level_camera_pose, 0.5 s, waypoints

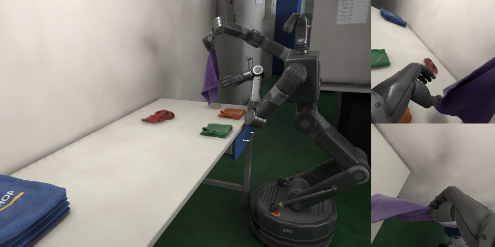R 155 212 2010, 26 81 52, -81 -11 58, 0, tips 16 43 124, 22 53 127, 3 47 125, -13 47 122, -28 49 109. L 223 395 1904, -64 37 67, 72 0 69, 47, tips 15 -16 125, 21 -78 125, 4 -78 125, -13 -78 121, -28 -80 109. Base. Camera 1405, -1 33 94, 100 3 0
R539553752526581552419489558000t500500500i500500500m500500500r500500500l500500500 L556599726436537567572500569047t500500500i500500500m500500500r500500500l500500500 B500500500

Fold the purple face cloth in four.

R539553752527581552419489558000t505538477i496472485m503488493 L548603737434537565570499572047i500500501
